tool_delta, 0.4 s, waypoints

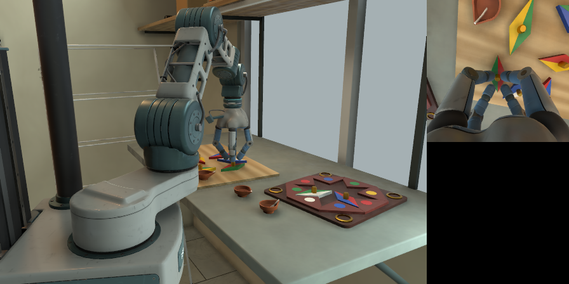R 59 312 1106, 0 100 0, 10 0 99, 24, tips 0 -21 158, 21 0 157, 0 22 158, -21 0 157. Base. Camera 368, 0 23 97, 100 2 0

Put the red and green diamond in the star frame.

R498500518500500500482t500510500i492500500m500491500r508500500 B500500500
